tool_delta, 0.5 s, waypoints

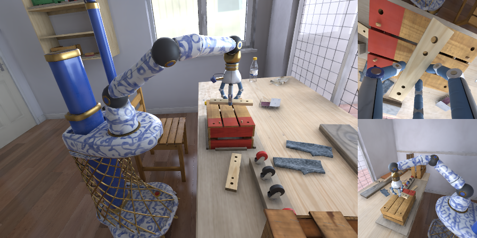R 215 374 841, -1 100 -1, 27 1 96, 43, tips 0 -35 147, 22 16 145, -21 16 145. Base. Camera 1333, -5 48 88, 99 10 0

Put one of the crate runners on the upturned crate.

R494571508500499481485t500511497i496494499m504494498 B500500500
